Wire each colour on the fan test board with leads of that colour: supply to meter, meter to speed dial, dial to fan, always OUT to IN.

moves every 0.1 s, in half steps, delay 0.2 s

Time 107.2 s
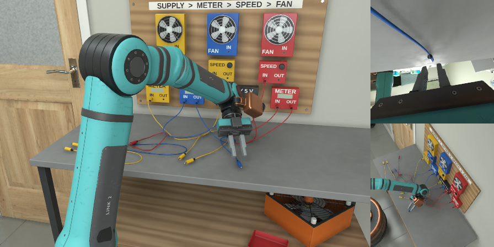C522 R541617464508565425599500510024

R500518498
hold
hold
hold
R498498500500500500476
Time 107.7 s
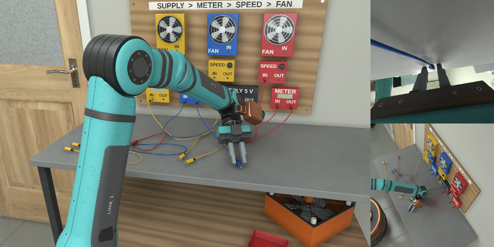C522 R542623463508565425599500510024

hold
hold
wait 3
R495472507500494500500
R490446519500488500500
R479424539502470500500
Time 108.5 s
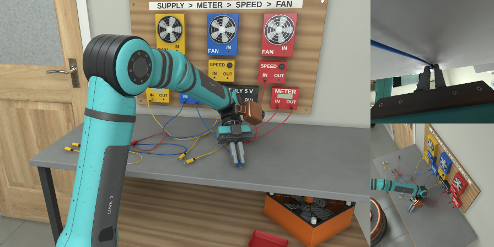C522 R541623463508565425599500510012

R467422556500454500500
R458430568500440500500
R454442573500436500500
R454454575500432500500
R454460574502432500500
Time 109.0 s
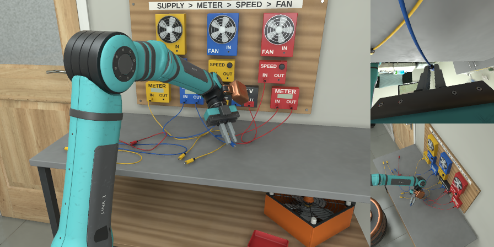C522 R535608475530565431592500540012

R453462575502430501500
R451462576502430501500
R449464576500430500500
R449464579503430500500
R448466577503432500500
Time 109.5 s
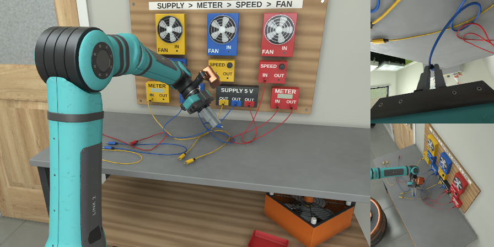C522 R525599492562565456558501582012

R446464579503430500500
R445466580501430502500
R445466580501430502500
R443466580503430501500
R440466578502430501500
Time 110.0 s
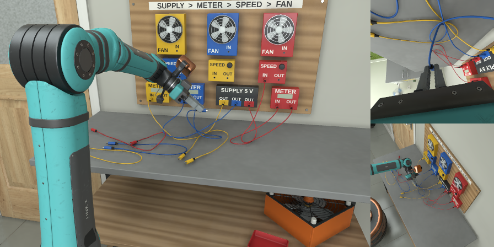C522 R512591511576565494507501600012

R439466578502430502500
R439466579502430502500
R437466578502430500500
R436464578502430500500
R434466577502430501500
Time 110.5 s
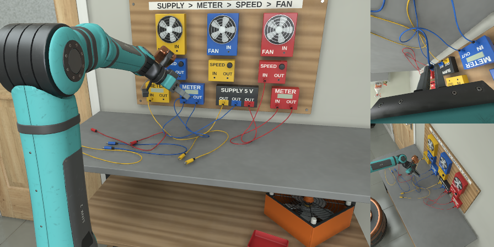C522 R498583529568566534455501589012

R436466577501430503500
R435468578503430504500
R437468583503432502500
R445476590503438503500
R458482596501446501500
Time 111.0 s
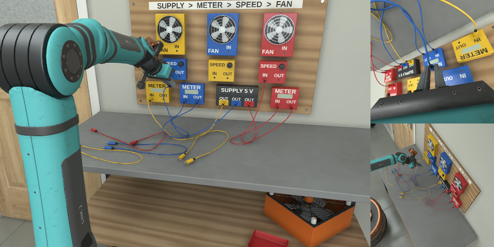C522 R483576547540566564415501553012

R476492588501462502500
R491500572501478502500
R500502541
R502498517
hold
